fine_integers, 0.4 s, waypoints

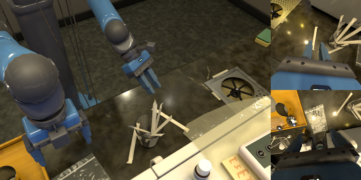R 627 -116 269, 0 0 -100, 0 100 0, 94. L 482 222 125, 65 25 -72, 35 -94 0, 26. Camera 930 -113 768, -56 33 -76, 51 86 0
62660,-11604,26948,1,31413,0,9400,48172,22241,12509,-27477,-4995,-11136,2558

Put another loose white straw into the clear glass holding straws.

62741,-11617,26889,-1,31418,-1,9400,48880,23107,5314,-27539,-4847,-11163,2558
